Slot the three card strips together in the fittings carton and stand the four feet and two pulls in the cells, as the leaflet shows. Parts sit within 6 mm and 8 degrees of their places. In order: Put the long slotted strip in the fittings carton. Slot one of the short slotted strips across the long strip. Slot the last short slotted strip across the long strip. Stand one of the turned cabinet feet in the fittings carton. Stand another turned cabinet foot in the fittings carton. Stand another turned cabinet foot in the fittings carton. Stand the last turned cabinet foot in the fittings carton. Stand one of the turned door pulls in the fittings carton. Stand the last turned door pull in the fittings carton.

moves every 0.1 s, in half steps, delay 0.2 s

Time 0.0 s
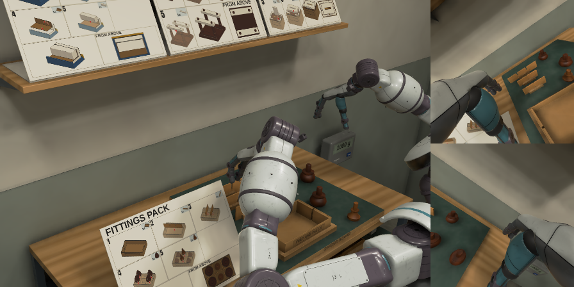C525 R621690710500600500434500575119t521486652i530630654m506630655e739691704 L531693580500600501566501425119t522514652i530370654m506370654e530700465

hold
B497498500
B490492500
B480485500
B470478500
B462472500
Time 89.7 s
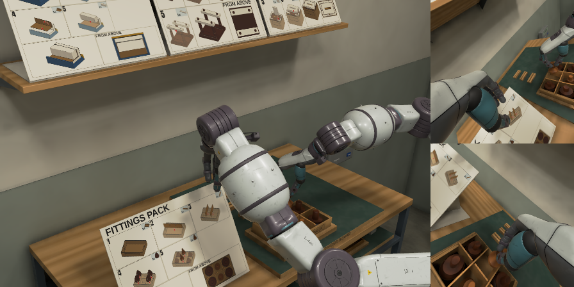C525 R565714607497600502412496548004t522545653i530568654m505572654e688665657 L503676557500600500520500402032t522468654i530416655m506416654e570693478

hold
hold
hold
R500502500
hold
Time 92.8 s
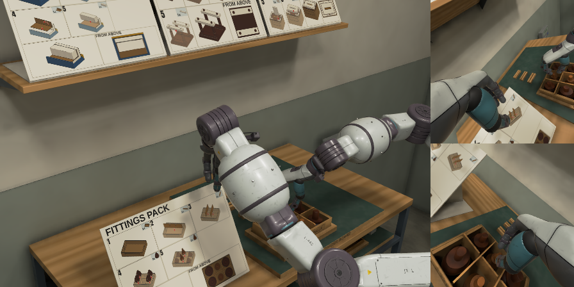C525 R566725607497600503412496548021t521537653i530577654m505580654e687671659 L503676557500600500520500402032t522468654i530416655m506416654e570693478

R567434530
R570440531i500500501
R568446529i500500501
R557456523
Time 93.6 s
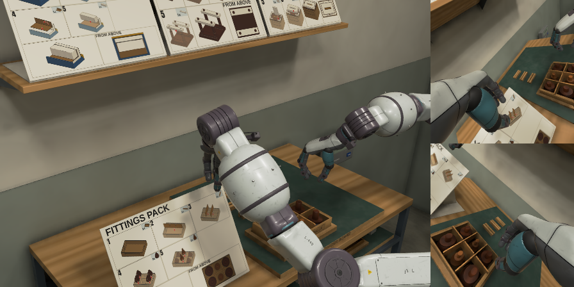C525 R589702616496600503412495548026t521535653i530581655m505582654e708658670 L503676557500600500520500402032t522468654i530416655m506416654e570693478

hold
hold
R500500500
hold
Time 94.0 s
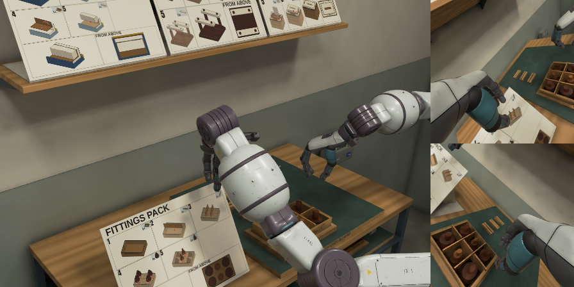C525 R590701617497600503412496548026t521535653i530581655m505582654e710657670 L503676557500600500520500402032t522468654i530416655m506416654e570693478

hold
hold
hold
hold
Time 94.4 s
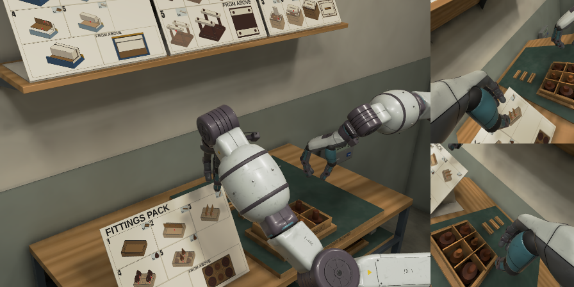C525 R590701617497600503412496548026t521535653i530581655m505582654e710657670 L503676557500600500520500402032t522468654i530416655m506416654e570693478

hold
hold
hold
hold
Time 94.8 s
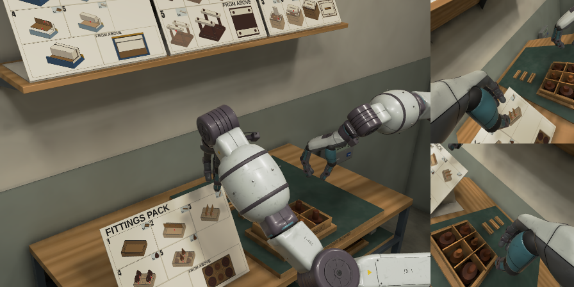C525 R590701617497600503412496548026t521535653i530581655m505582654e710657670 L503676557500600500520500402032t522468654i530416655m506416654e570693478

done
